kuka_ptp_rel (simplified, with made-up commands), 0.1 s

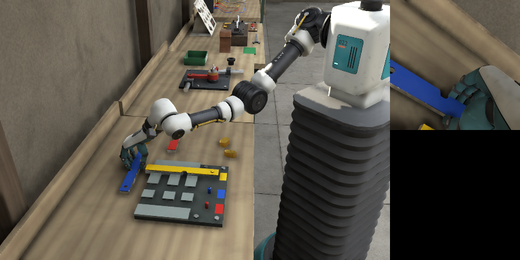R joints 46 5 46 -20 -63 47, 663 -344 17, 4 5 -100, 72 -70 0, 24, tips 15 28 124, 22 67 125, 4 68 125, -12 68 122, -28 64 109. Torso joints 404. Base. Camera 1086 571 723, -51 -70 -50, -80 60 -1

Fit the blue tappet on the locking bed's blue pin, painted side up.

PTP_REL {A1 -0.36, A2 0.11, A3 2.09, A4 0.99, A5 -1.28, A6 -1.86}
GRIP(8.9)
